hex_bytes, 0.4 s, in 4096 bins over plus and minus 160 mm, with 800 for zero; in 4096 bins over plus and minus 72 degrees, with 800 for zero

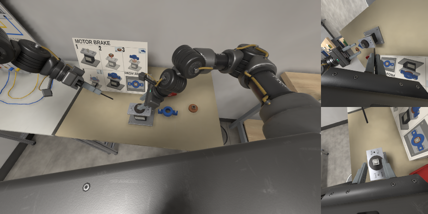R -90 454 294, -64 77 7, 11 0 99, 42. L -272 389 312, 60 80 0, -60 45 66, 5. Base. Head -8 59. Camera 1467, 0 86 51, 100 0 0

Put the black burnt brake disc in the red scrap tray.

7C48148F0800800800ABB800800800800800800FFF800800800800800
